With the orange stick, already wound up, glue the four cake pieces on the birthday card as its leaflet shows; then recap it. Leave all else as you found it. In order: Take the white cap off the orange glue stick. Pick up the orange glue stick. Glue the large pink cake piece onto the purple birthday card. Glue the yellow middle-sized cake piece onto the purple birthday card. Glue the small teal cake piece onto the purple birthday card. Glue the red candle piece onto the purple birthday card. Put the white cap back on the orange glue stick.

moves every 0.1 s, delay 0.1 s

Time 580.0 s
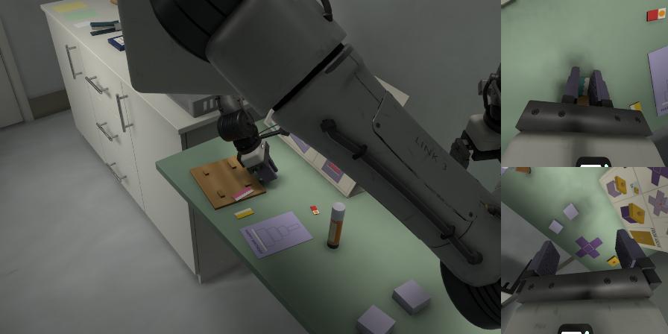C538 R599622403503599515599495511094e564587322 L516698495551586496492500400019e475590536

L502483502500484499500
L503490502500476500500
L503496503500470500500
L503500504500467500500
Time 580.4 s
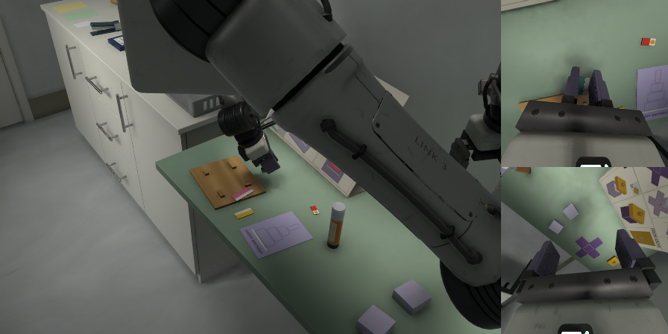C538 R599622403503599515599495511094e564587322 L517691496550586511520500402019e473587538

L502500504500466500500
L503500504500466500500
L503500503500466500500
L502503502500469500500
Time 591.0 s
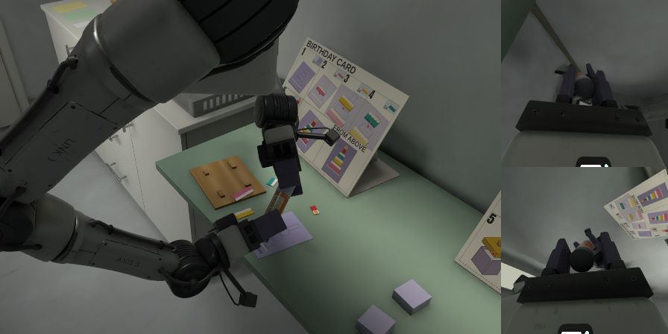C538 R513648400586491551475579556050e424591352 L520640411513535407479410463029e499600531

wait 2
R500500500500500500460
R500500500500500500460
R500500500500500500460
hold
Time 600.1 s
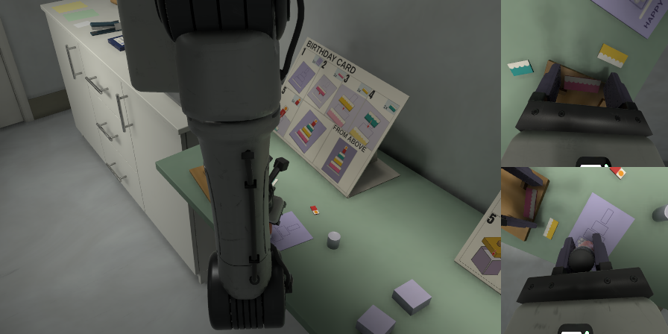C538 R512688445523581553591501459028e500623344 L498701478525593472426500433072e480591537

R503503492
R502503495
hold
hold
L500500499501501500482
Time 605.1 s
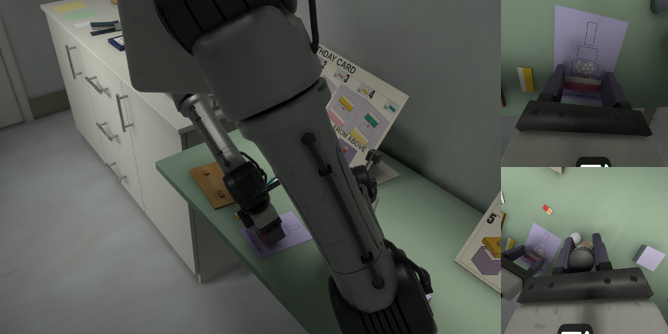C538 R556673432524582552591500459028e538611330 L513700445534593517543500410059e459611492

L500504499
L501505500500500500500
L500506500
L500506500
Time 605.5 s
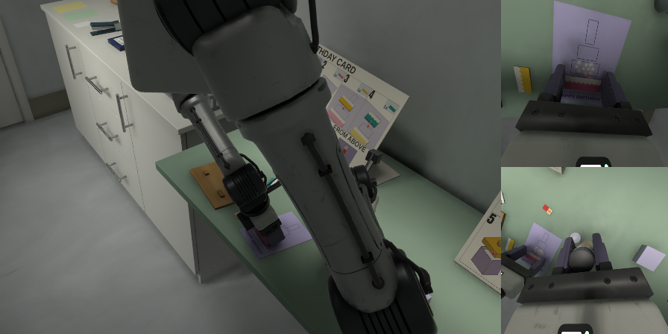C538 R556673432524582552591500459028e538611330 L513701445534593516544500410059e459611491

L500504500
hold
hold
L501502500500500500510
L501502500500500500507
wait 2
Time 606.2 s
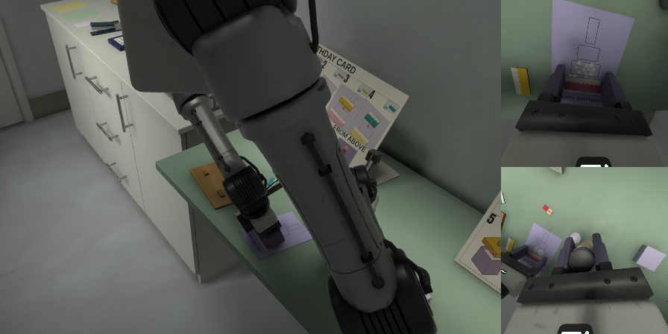C538 R556673432524582552591500459028e538611330 L513703445533593517544500410059e460612491

hold
hold
L500501501
L499498502
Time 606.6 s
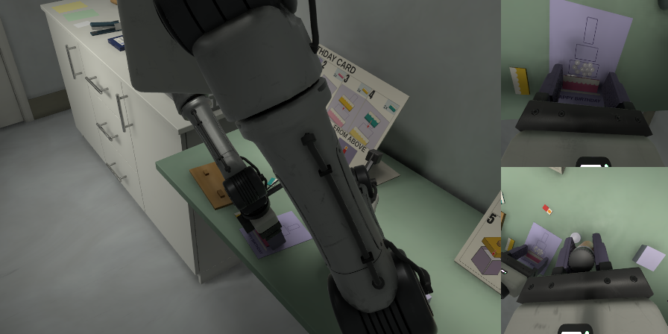C538 R556673432524582552591500459028e538611330 L513703444533593516544500410066e460612491

L498494504
L495494513
L492496521
L492501521
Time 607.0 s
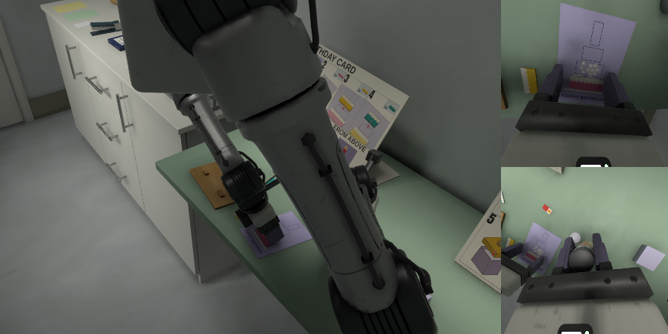C538 R556673432524582552591500459028e538611330 L511701450533593517544500410066e458609496

L494504514
L497505506
L499504501
hold
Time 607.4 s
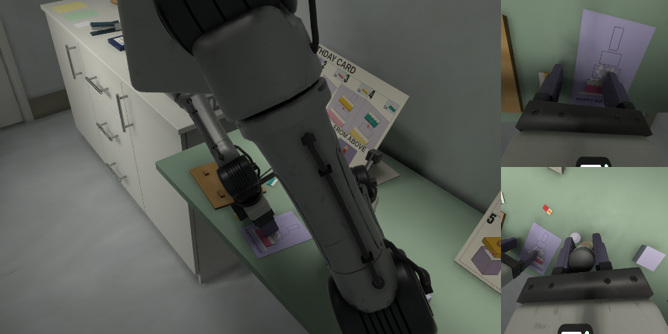C538 R556673432524582552591500459028e538611330 L510702453534593516544500410066e458608498

L500502500
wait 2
L500496500501500500492
L500489500501499500500
L499481501501496500500
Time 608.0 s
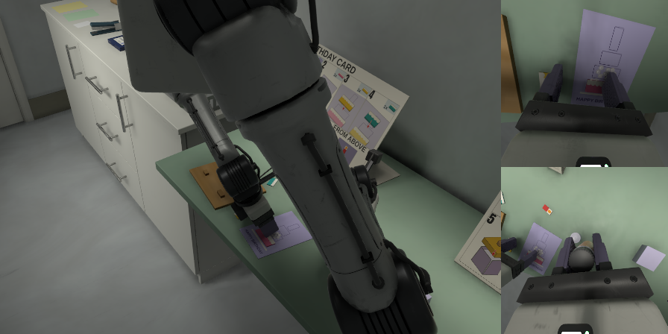C538 R556673432524582552591500459028e538611330 L510702453534593516544500410066e457608498

L498477503501492500500
L496482506502484500500
L493490508503477499500e480495480
L491495509503471499500
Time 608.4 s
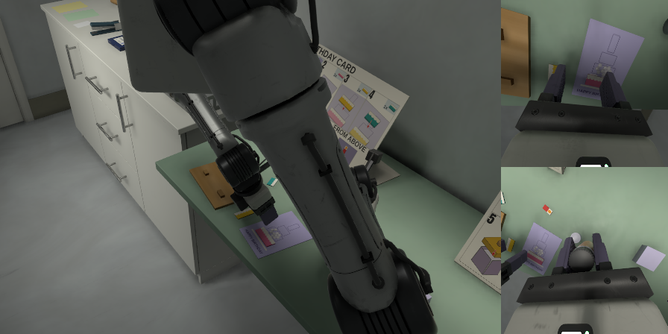C538 R556673432524582552591500459028e538611330 L509693455531592522556501417058e453605498

L490498510503468499500
L491500511504468499500
L490500510504467499500
L489499509504467499500
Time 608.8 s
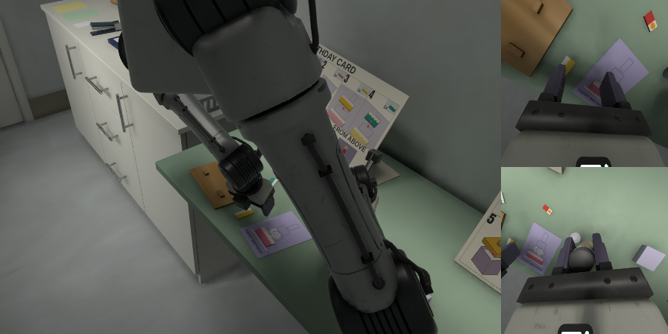C538 R556673432524582552591500459028e538611330 L504692460516590540590503457058e444604483

L489499509504467499500
L489500510504468499500
L489500509503468499500
L490500508503469499500
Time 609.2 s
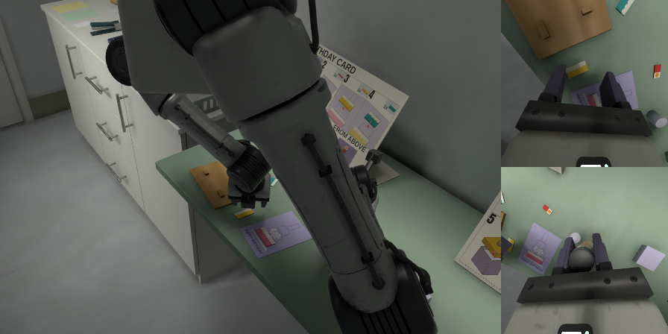C538 R556673432524582552591500459028e538611330 L500692464498588548600503500058e442603473

L491502507503471499500
L493506505503477500500
L495510503502484500500
L497510502501492500500
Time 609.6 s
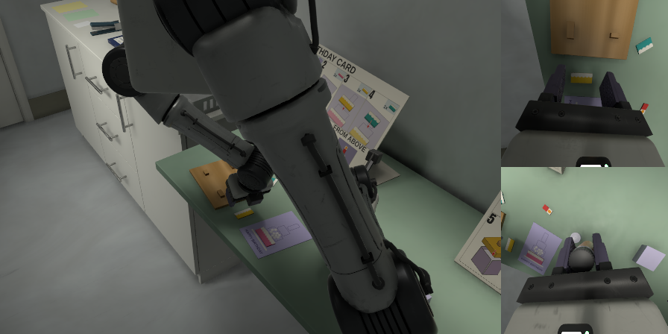C538 R556673432524582552591500459028e538611330 L496693467478586546591501541058e443604463

L499508501
L500505500
hold
L500500500500500500500
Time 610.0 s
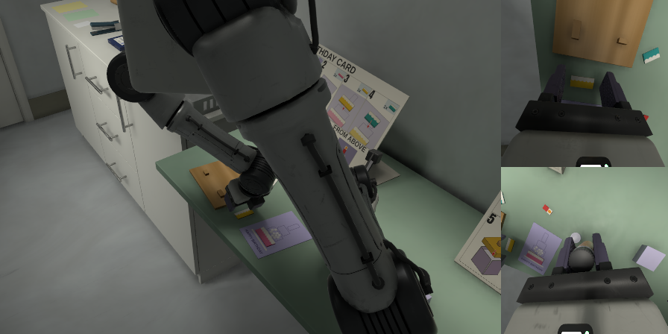C538 R556673432524582552591500459028e538611330 L495696467475586545588500548058e445605462

hold
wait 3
L501504500
L501508500
L502510500
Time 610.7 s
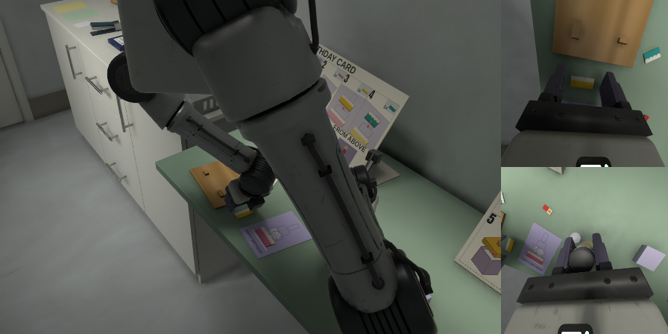C538 R556673432524582552591500459028e538611330 L495698467475586545588500548058e446606462

L501511500
L501510500
L500507500
hold
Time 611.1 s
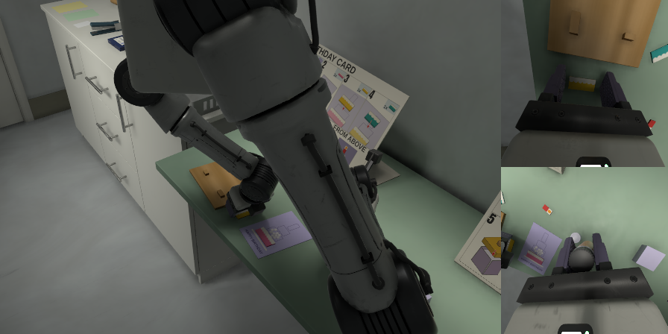C538 R556673432524582552591500459028e538611330 L495702467475586545588500548058e448608462

L500501500
hold
hold
L500500500500500500482
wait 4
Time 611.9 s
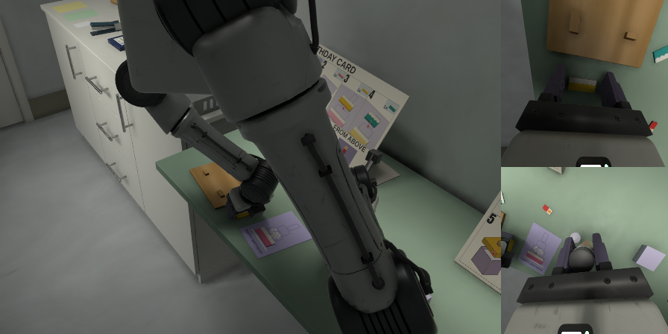C538 R556673432524582552591500459028e538611330 L495702467475586545588500548058e449608462

hold
hold
hold
L500497500500500500493
L500492500500500500504
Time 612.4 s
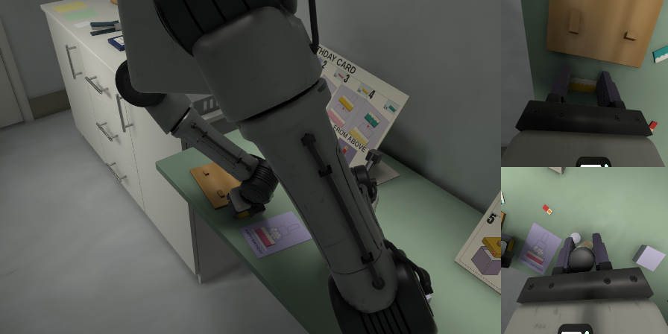C538 R556673432524582552591500459028e538611330 L495702467475586545588500548045e448608462

L500485500500501500500
L501478499500503500500
L505478497500510500500
L510484494500518500500
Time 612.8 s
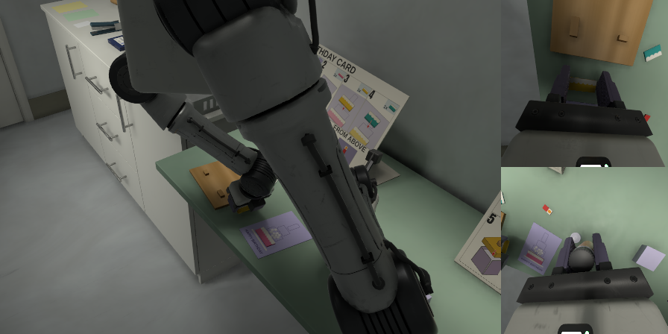C538 R556673432524582552591500459028e538611330 L496695467477586546590500544045e444605463

L514491491500526500500
L517497488500532500500
L518500487500534500500
L519500486500535499500
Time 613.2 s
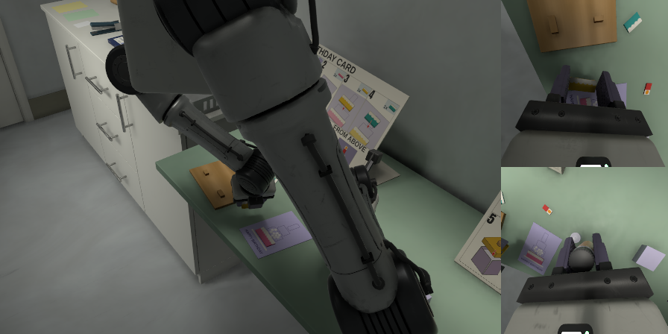C538 R556673432524582552591500459028e538611330 L501691463494586551599500511045e444605469

L518500486500535499500
L518500486500535500500e508503522
L518500485500535500500
L518500484500535500500
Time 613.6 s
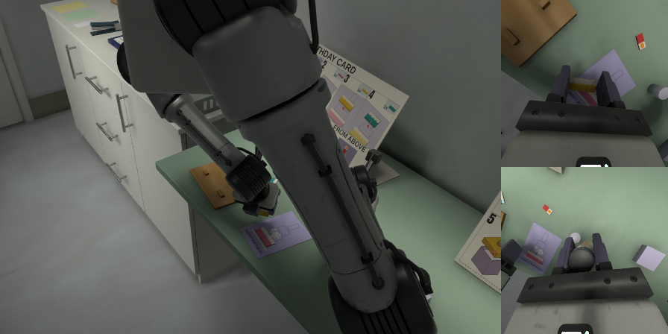C538 R556673432524582552591500459028e538611330 L509691457522586547591500458045e447607479

L517501485499534500500
L516503485499532500500
L512508488500526500500
L508514492500516500500
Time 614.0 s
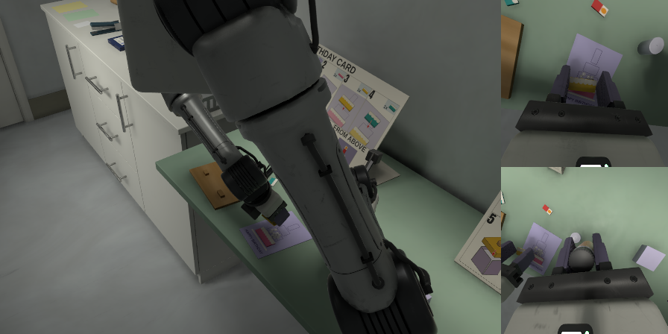C538 R556673432524582552591500459028e538611330 L517692450542586530558500418045e454609490

L504516496499508500500
L502514498
L500509500500501500500
hold
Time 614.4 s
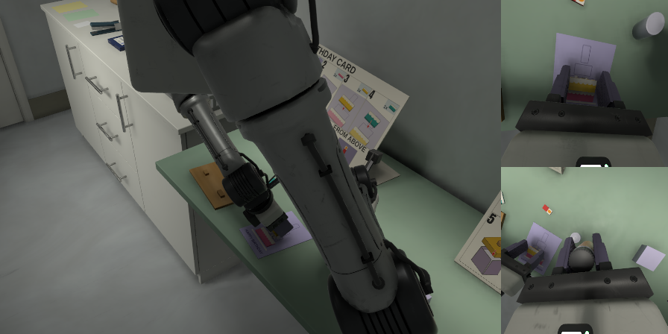C538 R556673432524582552591500459028e538611330 L519698448546586523544500410045e459611491

hold
hold
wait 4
L500502501
L499503501
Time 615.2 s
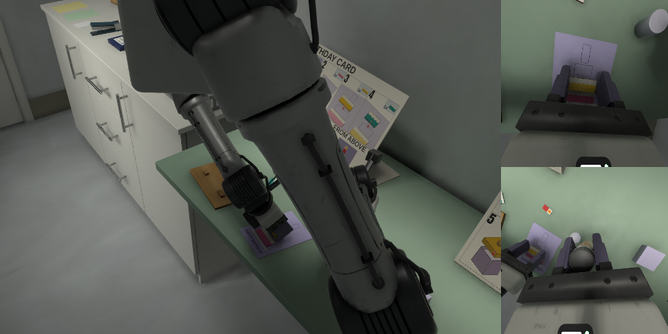C538 R556673432524582552591500459028e538611330 L519699448547586523544500410045e460611491

L499504501
L500505500
L500506500
L500506500
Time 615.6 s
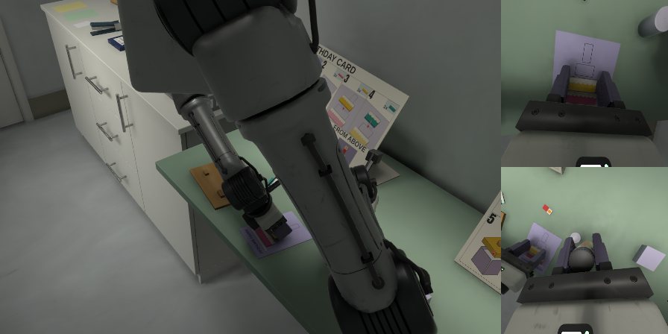C538 R556673432524582552591500459028e538611330 L519701448546586523544500410045e460612491

L500504500
hold
hold
L500502500500500500510
L500502500500500500507
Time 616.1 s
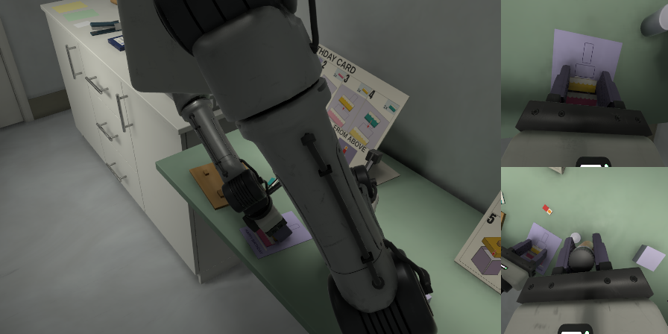C538 R556673432524582552591500459028e538611330 L519702448546586523544500410045e461612490

hold
hold
L499500501
L499496501
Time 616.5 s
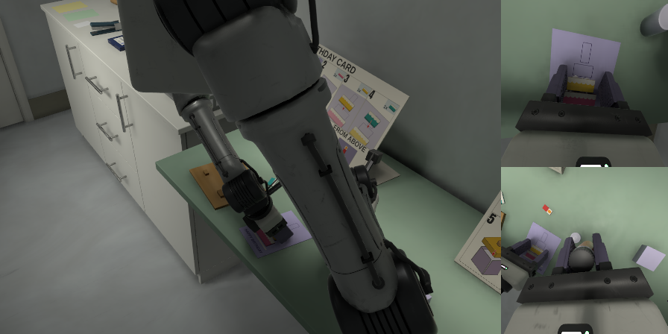C538 R556673432524582552591500459028e538611330 L519702448546586523544500410052e461612490

L497494506
L494495515
L493498518
L494503514
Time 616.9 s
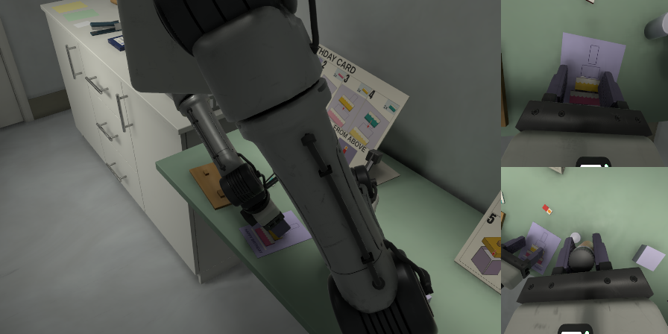C538 R556673432524582552591500459028e538611330 L517700452546586523544500410052e459611493

L496505508
L499504503
hold
L500502500
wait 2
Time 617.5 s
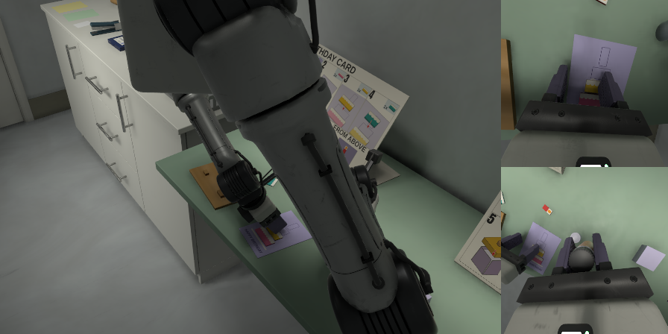C538 R556673432524582552591500459028e538611330 L516701455547586522544500410052e459609496

L500495500500500500492
L500488501500501500500
R497500501 L501481507501504500500
R493501504 L502477514501509501500
